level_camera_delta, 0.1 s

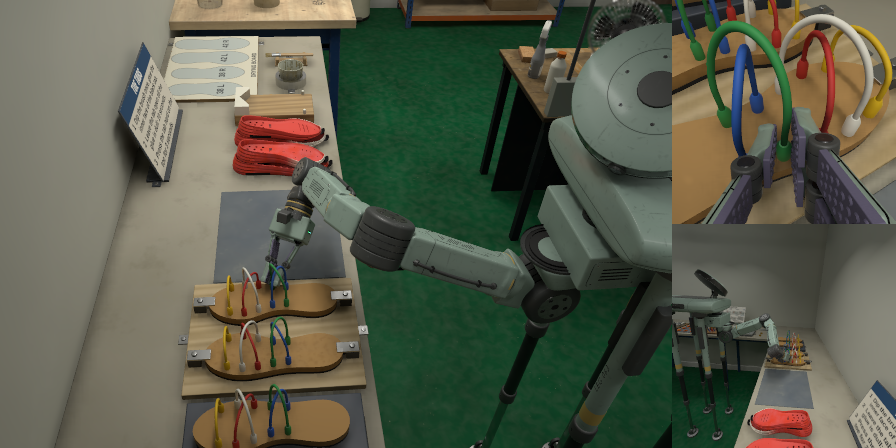R -112 963 907, -32 59 -74, -92 0 39, 10. Base. Camera 1027, 2 66 75, 100 -3 0

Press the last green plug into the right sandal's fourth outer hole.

R500499499500500500490 B500500500
